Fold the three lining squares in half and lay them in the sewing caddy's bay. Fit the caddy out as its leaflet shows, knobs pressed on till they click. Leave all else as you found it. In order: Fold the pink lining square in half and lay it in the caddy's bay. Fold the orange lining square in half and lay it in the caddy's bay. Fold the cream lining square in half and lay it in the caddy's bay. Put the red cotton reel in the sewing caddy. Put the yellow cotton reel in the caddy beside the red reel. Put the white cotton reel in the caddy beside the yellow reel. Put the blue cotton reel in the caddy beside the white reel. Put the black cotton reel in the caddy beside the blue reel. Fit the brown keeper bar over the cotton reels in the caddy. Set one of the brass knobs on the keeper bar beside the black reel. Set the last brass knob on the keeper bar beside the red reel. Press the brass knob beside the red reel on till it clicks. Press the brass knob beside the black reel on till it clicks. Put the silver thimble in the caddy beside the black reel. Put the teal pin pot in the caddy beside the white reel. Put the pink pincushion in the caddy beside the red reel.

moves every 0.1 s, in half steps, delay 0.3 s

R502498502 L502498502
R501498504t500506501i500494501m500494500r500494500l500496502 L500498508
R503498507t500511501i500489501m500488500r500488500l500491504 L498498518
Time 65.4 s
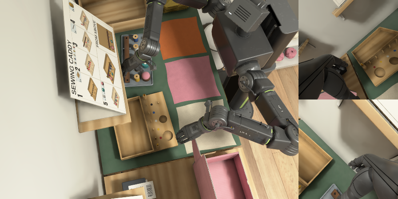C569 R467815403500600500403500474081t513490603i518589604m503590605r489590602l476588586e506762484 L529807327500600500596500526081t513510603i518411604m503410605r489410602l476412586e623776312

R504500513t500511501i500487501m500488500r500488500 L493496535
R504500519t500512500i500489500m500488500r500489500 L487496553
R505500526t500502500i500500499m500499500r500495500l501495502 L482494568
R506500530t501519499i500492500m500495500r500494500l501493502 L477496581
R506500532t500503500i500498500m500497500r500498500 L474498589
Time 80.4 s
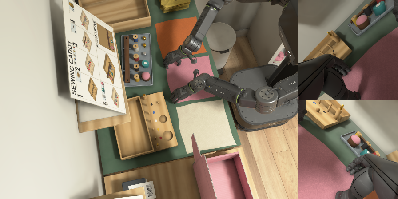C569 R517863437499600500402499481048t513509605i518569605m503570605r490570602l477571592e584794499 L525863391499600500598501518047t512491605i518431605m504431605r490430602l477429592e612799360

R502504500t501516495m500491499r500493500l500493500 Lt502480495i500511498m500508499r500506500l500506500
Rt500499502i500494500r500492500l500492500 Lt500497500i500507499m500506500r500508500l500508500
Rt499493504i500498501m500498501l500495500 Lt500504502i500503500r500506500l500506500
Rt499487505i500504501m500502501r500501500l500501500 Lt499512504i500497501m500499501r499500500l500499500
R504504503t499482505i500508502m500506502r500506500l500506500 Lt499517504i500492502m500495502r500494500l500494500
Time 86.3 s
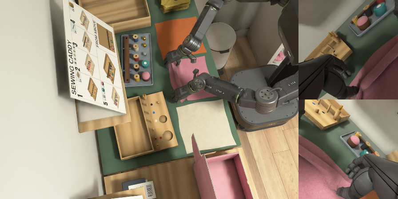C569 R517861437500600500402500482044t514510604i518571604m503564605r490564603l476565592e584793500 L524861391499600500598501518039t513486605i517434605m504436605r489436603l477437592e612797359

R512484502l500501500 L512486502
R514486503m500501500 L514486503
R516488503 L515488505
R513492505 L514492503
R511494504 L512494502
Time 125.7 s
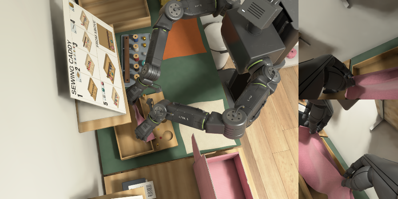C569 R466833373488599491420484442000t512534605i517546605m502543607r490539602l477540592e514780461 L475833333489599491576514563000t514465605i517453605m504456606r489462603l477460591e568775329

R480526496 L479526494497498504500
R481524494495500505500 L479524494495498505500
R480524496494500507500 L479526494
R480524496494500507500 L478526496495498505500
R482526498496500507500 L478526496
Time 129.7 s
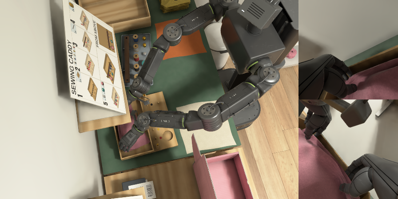C569 R446857367469593478425462446022t513522605i518557605m504557605r489555602l476556592e516809453 L455858327480596481571528565022t513478604i518443605m503443605r489444602l476444592e552797342

hold
R505490505 L504490503
R507482507500500498500 L505482505
R508468510503502496500 L509470508500500498500
R512458513503502495500 L514460511502500498500
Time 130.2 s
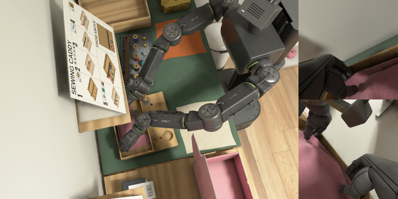C569 R447857367469593478425462446023t513521605i518557605m503557606r489557602l477558592e516810453 L455858327480596481571528565022t513478604i517444605m503443605r489443602l477441592e553796342

R518448514506502493500e490476520 L518450514503500496500
R523442519506502491500e487470526 L523444517505502497500
R528440524508502489500 L527440520505504495500
R532440525509502487500t500498500i500502500m500502500r500502500l500503500 L532440523506504493500t500503500i500497500m500497500r500497500l500497500e520456484
R537442528509502486500t500493500i500507500m500508500r500508500l500508500 L536442526506504491500t500508500i500491500m500492500r500492500l500492500e524456484
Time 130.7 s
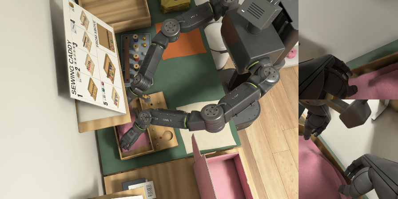C569 R449849369473594481422467446023t513521605i518557605m503557606r489557602l477558592e514805457 L458850329481597483572526565022t513478604i517444605m503443605r489443602l477441592e555791339

R541444529509504486500t500487500i500513500m500513500r500513500l500513500 L540444526506504491500t500514500i500486500m500487500r501487500l500486500e524458484
R545448531511504486500t500484500i500516500m500516500r500515500l501514499 L542448527508506491500t500517500i500483500m500483500r501485500l500484499
R547452530511506486500t500482500i500517500m500517500r500517500l501513498 L543450527506506493500t500517500i500484500m500483500r500483500l500485497
R547456528509508487500 L546454526506510493500i500489500
R549458528506510489500l500506498 L546458524506512491500r500493499
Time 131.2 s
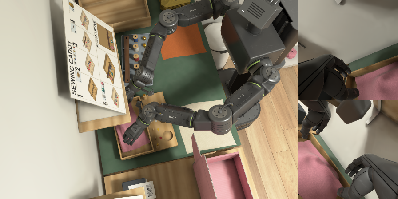C569 R457837375481597487419477447046t513510605i518569606m503569606r489569603l476571592e511796464 L465839334486598488575519563047t513490605i518430606m503431605r490431603l476428592e561782334

R551462529504512489500 L548460524506516491500
R551462529504514491500 L550460524506518491500
R553464529504514491500 L552462525504520491500
R556466528504514491500l500501500e504464513 L554464525504520491500e539478479
R558468528506516491500e506454511 L554466525504520491500e541478480
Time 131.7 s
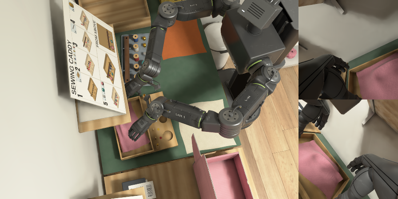C569 R467829380489599493413487452070t512498605i518580606m503580606r489581603l477581590e510789469 L474830339490599493581512557070t513502605i518420606m503419605r490419602l476419589e569776329

R560470528506516491500e510444510 L556468526506518491500
R562472529506516491500e513440509 L560470524506518491500
R563474529504514491500e514440509 L560472524506518493500
R560478526504514491500e517442507 L557474522504518493500
R554482523504512491500e520444504 L551480521504516493500
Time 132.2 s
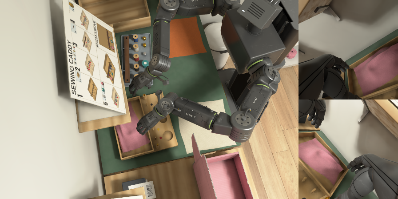C569 R479823386494600497408493461070t512498605i518580605m503581606r489581603l477580590e511779472 L486823344495600497589506545070t513502605i518420606m503419605r490419602l476419589e578772324

R543488519504510493500e518454500 L542484517503512495500
R532490515e515466499 L530490512503508495500
R518494510e508480500 L519494508
R509498506500502498500 L509496506500502498500
hold
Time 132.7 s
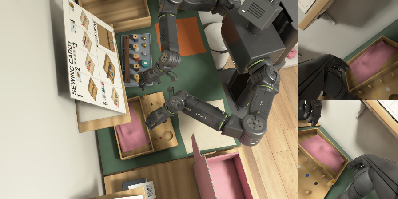C569 R490819390499600499405499468070t512498605i518580605m503581606r489581603l477580590e515768474 L496819347499600500593501536070t513502605i518420606m503419605r490419602l476419589e585772320

hold
R502498502
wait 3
R500498502
hold
hold
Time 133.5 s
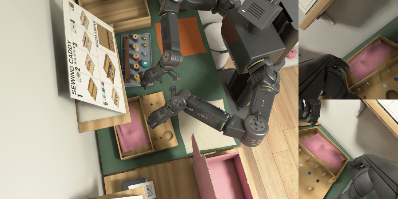C569 R491819390500600500405500469070t512498605i518580605m503581606r489581603l477580590e515767474 L497819348500600500594500535070t513502605i518420606m503419605r490419602l476419589e586771320

hold
R496500499500498500500t500504500i500495500m500495500r500496500l500495502 L498498500500498500500t500495500i500505500m500506500r500506500l501512503
R491502494500496500500t500509500i500490500m500489500r500490500l500489502e502498492 L494500499500496502500t500489500i500510500m500511500r500512500
R480506488500494502500t500510500i500489500m500489500r500489500l500489502e501504486 L489502496500492502500t500488500i500511500m500512500r500512500
R473510482500490502500t500509500i500491500m500494500r500490499l500496500e499510485 L483506493500488502500t500498500i500499500m500501500r500505500l500500501
R466516479500486502500t500507500i500496500m500495500r500496499l500498500 L478508489498484502500t500494500i500502500m500501500r500503500l500501500
R460518476499484504500t500502500i500497500r500497500 L472512486498480502500t500497500i500504500m500502500l500501500
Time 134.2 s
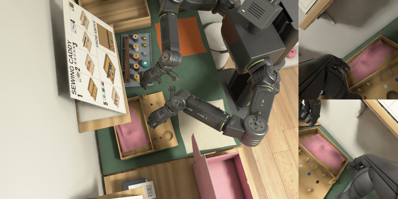C569 R489820389500600500405500467054t513505605i518572606m503572606r489572603l477570592e516766473 L496819347500600500593500537052t513493605i518428606m503429605r490429602l477430592e585771320

R457522473497484504500t500502500i500499500l500499500 L470516486498478502500t500497500i500503500m500503500
R457524473497484504500t500500499i500499500 L470518486500478502500
R458526473497484504500t500505499i500496499m500498499 L471520484499478504500t500499500i500501500
R458526473497484504500t500500499i500499500m500500499 L470524486497478504500t500495500i500504500m500501500
R458528475497486504500t500501500i500501500 L470526486497478504500t500500499i500501500
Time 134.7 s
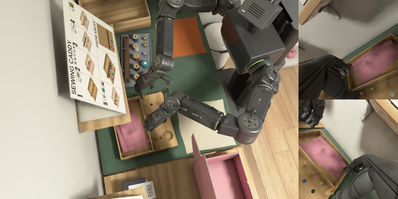C569 R480824383498600499409498458043t513511605i517567606m503567606r489567602l477569592e514771469 L490822344499600499587501549046t513489605i518430606m503431605r490432602l477431592e580772323

R460530476500488502500t500499500m500501500 L470526486497478504500t500501500i500501500
R460534478500490502500 L469528483500482502500m500501500
R460534476500492502500 L467532483500486502500
R462538476498494502500 L467538483500490500500e463518521
R464540476498494500500 L464542485498492500500e463520523
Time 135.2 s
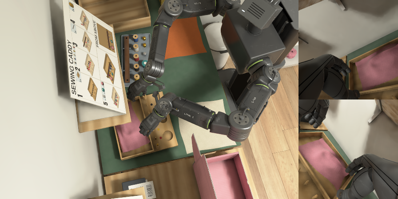C569 R471830377497600499414497449042t513512604i518567605m503567605r489567602l477569592e514779463 L483828340497600498578503562044t513489604i518432606m503432605r490432602l477431592e573774326

R464540478498494502500 L464546485498492502500e463524523
R465542481500494502500e511560457 L466548485500492502500e463530521
R469544482500494502500e512568460 L468552485500492502500
R472548486e514570460 L472554486500492500500
R477550491500496500500e516560460 L478554489
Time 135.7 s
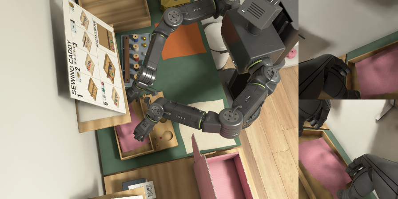C569 R463838372497600498417497445042t513512604i518567605m503567605r489567602l477569592e515788455 L476837336497600498574503567044t513489605i518433606m503432605r490432602l477431592e566778330

R481552494e522552464 L481554492500494502500
R485552495 L485554495
R487554495 L488554498
R490552498 L490552498498500500500
R492546500 L495548497
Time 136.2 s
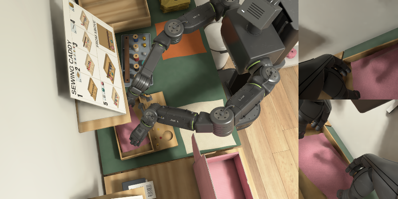C569 R458849369498600498418497442042t513512604i518567605m503567605r489567602l477569592e518800448 L470849334497600498571503571044t513489605i518433606m503432605r490432602l477431592e560785334

R496536501 L496538499
R500526502 L498526502
R504514503 L500514502
hold
hold
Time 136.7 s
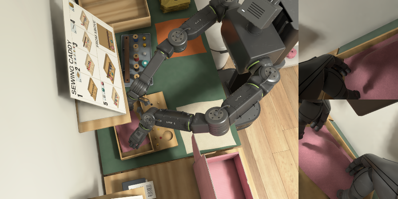C569 R455859368498600498418497442042t513512604i518567605m503567605r489567602l477569592e523806440 L469858333498600497571503570044t513489605i518433606m503432605r490432602l477431592e558791336

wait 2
L504498503
hold
R505502505 L502502502
R505504507 L502504502
R505508505 L502508502
R503508507 L502508502
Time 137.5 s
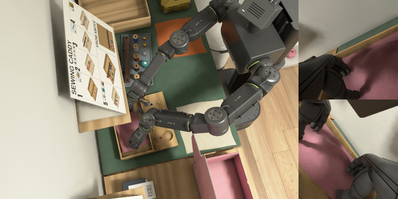C569 R455860368497600498418497442042t513512604i518567605m503567605r489567602l477569592e524807440 L469859333498600497571504571044t513489605i518433606m503432605r490432602l477431592e557791336

R505506505 L502508502
R505506505 L502508502
R503504505 L502506502
Rt500499501
Rt500498501
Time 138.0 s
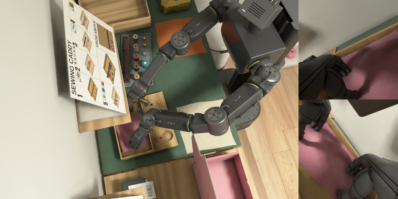C569 R456861368497600498418497442041t513513604i518567605m503567605r489567602l477569592e525807438 L469861333498600497571504571044t513489605i518433606m503432605r490432602l477431592e557792336

Lt500501500
L500504502
Rt500499500i500498500m500498500r500499500l500498500 Lt500499500i500502500m500502500r500502500l500501500
R502502502t500504500m500499500r500495500l500494500 Lt500496500i500503500m500501500r500507500l500506500
Rt500509499i500495500m500498500 Lt501491499i500505499m500502499
Rt501513498i500494499m500497500r500495500l500496500 Lt501486498i500507499m500503499l500505500
Rt501512498i500494499r500497500l500497500 Lm500504499r500503500l500503500
R502502502i500495499m500496499r500496500l500496500 L502502500t501490499i500505499m500504500r500503500l500503500
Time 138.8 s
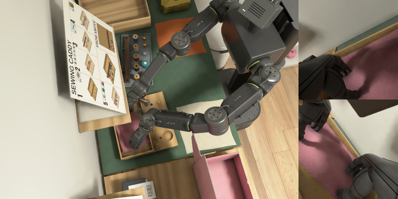C569 R456861368498600498418497443039t513514604i517565605m503566605r489564602l477565592e526807438 L469861333498600498571503571041t512488604i517435606m503433605r490436602l477434592e557793336

Rt500502500i500498500m500497500r500496500l500496500 L502502500t500496500m500504500r500504500l500504500
R503502505t500499501r500496500l500497500 Lt500500501i500502500r500504500l500504500
Rt500497501l500498500 Lt499502501r500504500l500504500
Rm500499500r500498500l500498500 Lt499503501m500501501
Rt499497501m500498500r500498500l500498500 L502504502m500501501r500502500l500502500
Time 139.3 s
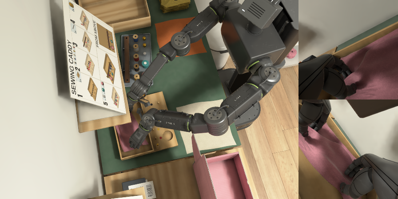C569 R455861368497600498418497442021t513526603i517558604m503561605r489558602l477559592e526808438 L469861333498600497571504571021t514474603i517442604m504439604r490441602l477440592e557793336

Lr500502500l500502500
Rt499496501m500499500 Lt499503501m500501500
Rt499495501i500501500r500502500l500501500 Lt499505501r500499500l500499500
Rt499493501i500502500m500501500r500505500l500504500 Lt499507501i500498500m500499500r500495500l500495500
Rt499492501i500503500r500507500l500506500 Lt499509501i500496500m500498500r500492500l500492500
R503504505t499492501l500506500 Lt499509501
Rt499491502i500501501 Lt499509502i500498501m500498501
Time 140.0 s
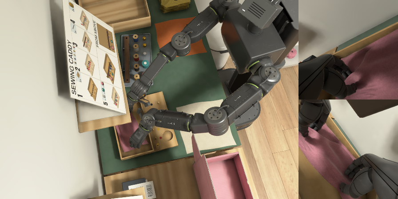C569 R455861368497600498418497442021t513525603i517559605m503560605r489556602l477557592e526808437 L469861333497600497571504571021t514475603i517442605m504440605r490445602l477443592e557793336

Rt500495501i500499500m500499500r500499500l500499500 Lt499505502i500501501m500500501r500501500l500500499
R503502505t500501500i500499500r500495500l500495500 L502504502t500502501i500499500
Rt501506499i500497500m500498500 Lt500495499i500502499m500502499r500506500l500505500
Rt501510498i500496499m500498499 Lt500492498i500504499m500503499l500505500
R501504504i500496499l500498500 Lt501491498m500503499
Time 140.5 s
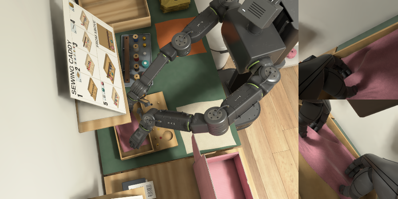C569 R455861368497600498418497442026t513522604i517560605m503560605r489561602l477563592e526808437 L469861333498600497571504571027t513479604i517439606m504439605r490439602l477437592e557793336

Rt500507498i500496499m500497499r500498500l500498500 Lt501491498i500505499
Rt500504499m500498500 Lm500502500r500501500l500501500
Ri500497500 Lm500502500l500501500
Rm500498500r500499500l500499500 Lt499500500i500501500r500502500l500502500
Rt500500501r500498500l500498500 Lt499502501i500500501
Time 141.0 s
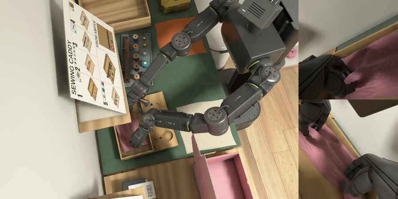C569 R455861368497600498418497442014t514531602i517557604m503558604r489556602l477557592e526808437 L469861333498600497571504571014t514469602i517443604m504442604r490444602l477442591e557793336

Rt499497501i500500501 L502504502t499504502i500499501m500500501
R505504507t499496502m500500501 Lt500504502l500501500
Rt499498501i500499500m500499501r500499500l500499500 Lt500501501i500500501m500501501r500501500l500502500
Rr500499500l500498500 Lr500502500
R503504505t500501500i500498500m500498500r500498500 Lt500499500i500501500m500502500l500502500
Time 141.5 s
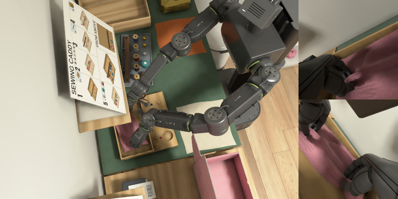C569 R455861368497600498418496442012t514531602i517556605m503556604r489553602l476555592e526808437 L469861333497600497571504571013t513469603i517444604m504443604r490446602l477444592e557793336

Rt500505498i500496499m500497499 Lt501494498i500504499m500503499r500502500l500502500
Rt500506498i500496499m500497500 L502504502m500504499
Rt500506498i500496499 Lt500494498i500504499
Lt500496499
Rl501499500 Lr500501500l500501500
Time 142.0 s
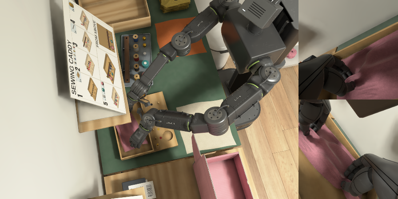C569 R455861368497600498418496442010t513532602i517554604m503554604r489551602l476553592e526808437 L469861333497600497571504571009t513467602i517446605m504445604r490448602l477447592e557793336

Ri500497500m500499500r500499500 Li500502500
Lt500499500i500502500m500501501r500501500
Rt500503499l500499500 Li500502500r500501500l500501500
Rm500498500r500499500 Li500502500m500501500
Rt500504499i500497499 Lt500501500i500501500m500501500r500502500l500501500
L502504502t500499500i500502500m500501500l500501500
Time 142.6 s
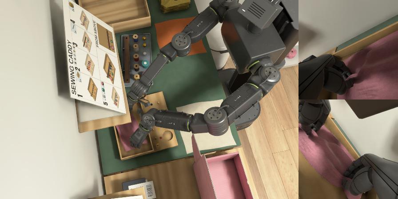C569 R455861368497600498418496442006t514534602i517553605m503553604r489551602l477552592e526808437 L469861333497600497571504571001t514462601i517449604m504448604r490450602l477448591e557793336

Rl500499500 Lt500498499
R505502507i500497499r500499500 Lt500497499i500502499m500501500
Li500503499l500501500
L502502502
Lm500501500
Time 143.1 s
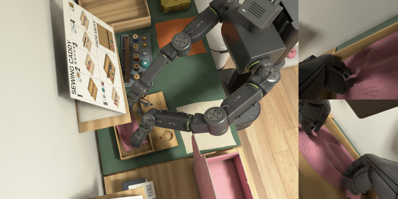C569 R455861368497600498418496442004t514535602i517552604m503552604r489550602l477551592e526808437 L468861333497600497571504571000t514462601i517450604m504449604r490452602l476450591e557793336

hold
L502504502
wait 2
R505500505 L504500503
R505496505m500498500 L504496503500500500500
R505488505500500502500 L504490503
R505480507t500503499 L504484503500500502500
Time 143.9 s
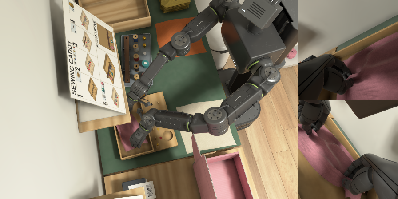C569 R455861368497600498418496442004t514536602i517552604m503552604r489549603l477551592e525808438 L468861333497600497571504571000t514462601i517450604m504450604r490452602l476451591e557793336

R507472507497500504500i500497500 L504476503r500501500
R511468508r500499500l500499500 L505472505497500504500t500497499
R511466508497500504500t500503500 L507470506
R511466508m500499499 L507470506498500502500
R511468506497500504500i500497499m500498499r500499500l500499500 L507470504497500504500m500501500
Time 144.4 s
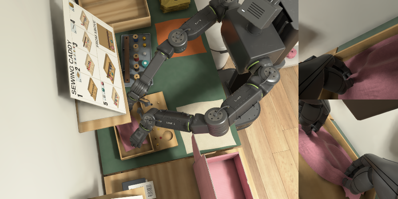C569 R455858368496600498418495443001t514537601i517550604m503551604r489549603l477551592e521805444 L469859333496600497571505571000t514462601i517450604m504450604r490452602l476451591e558791335

R513468507495500503500t500504499r500498500l500499500 L509472504495500503500
R515470507495500505500i500496499 L511472504495502505500
R516470509495500505500m500498500l500499500e483494533 L511472504495502505500
R519470508495500505500m500497500e485498532 L513472507495502505500
R519470508495500505500t500504498l500499500e486498528 L513472505495502505500e512486492
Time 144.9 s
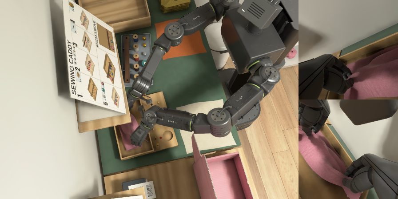C569 R457852369493600496418492443000t514538602i518551605m503550604r489547603l477549592e516801451 L470853333494600495571508570000t514462602i517450604m504450604r490453602l476451591e560788333

R519470508495500505500t500505498i500495498r500499500l500499500 L515472507495502505500e511480494
R521470508496498507500 L517474507495502505500
R520474510497498505500 L515476507495502505500
R520478510497500505500 L515478505495502503500
R517484507 L511482504497502504500
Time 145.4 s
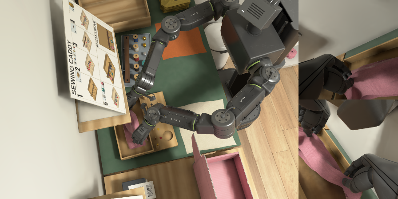C569 R460846370489599492419487443000t514537602i518550605m503550605r489546603l477548592e513799457 L472847334490599491571513569000t514462602i517450604m504450604r490453602l476451591e563784331

R513488505498500502500 L509488506498502502500
L505492503
L504496503
hold
hold
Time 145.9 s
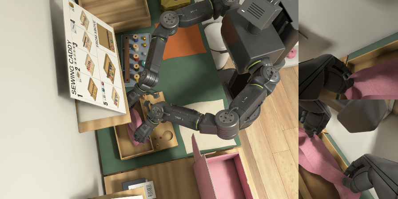C569 R464842371486599490419483443000t514537602i518550605m503550605r489546603l477548592e512797461 L474844335488599489572517568000t514462602i517450604m504450604r490453602l476451591e566782330

hold
R505494503 L504494503500500502500
R507488504500502502500 L505488503498502502500
R511480504 L510480502
R513474505500504502500 L514472503498504502500
R516466503498504502500 L516466503
R518460504498504502500 L516462503498506502500
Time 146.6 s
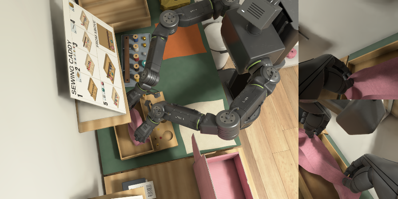C569 R464840371485598490419482444000t514537602i518550605m503550605r489546603l477548592e512796461 L475842335487598488572517567000t514462602i517450604m504450604r490453602l476451591e566782329

R520456504498506502500 L516458501498506502500
R520456504498506502500 L516456501497506504500
R520456504497506504500 L518456504e518478493
R517454506 L516454503497504504500
R517454506500504502500 L515456505498506502500
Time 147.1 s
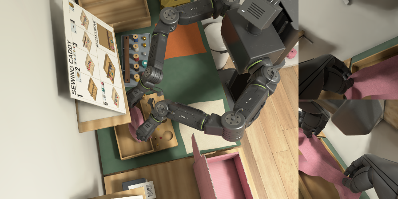C569 R468833371484598490418481447000t514537602i518550605m503550605r489546603l477547592e512792463 L478835335485598487574519564000t514462602i517450604m504450604r490453602l476451591e571778326

R515454505500506502500 L513456505498506502500
R517456506500506502500 L514456503500508502500
R515456505500506502500 L514454503500508502500
R515454507 L514454503500508500500
R515454507500506500500 L513454505500508500500
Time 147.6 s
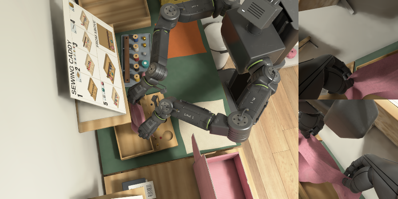C569 R471824371482598489416479450000t514537602i518550605m503550605r489546603l477547592e512786463 L481826335483598487577522561000t514462602i517450604m504450604r490453602l476451591e575774325

R513452507 L511454504498508500500
R513454505498506502500 L511454504498508502500e515482499
R511458504 L511458504
R511462504500504502500 L509464504500506502500
R507470506 L507470504
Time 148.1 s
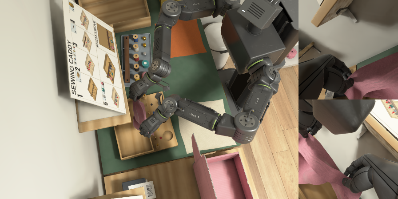C569 R473814372481598490414478453000t514537602i518550605m503550605r489546603l477547592e513781464 L483817335482597487580522556000t514462602i517450604m504450604r490453602l476451591e580771323

R505476505500504500500 L505478503500504500500
R503486505500502500500 L504486503
hold
hold
R502498502
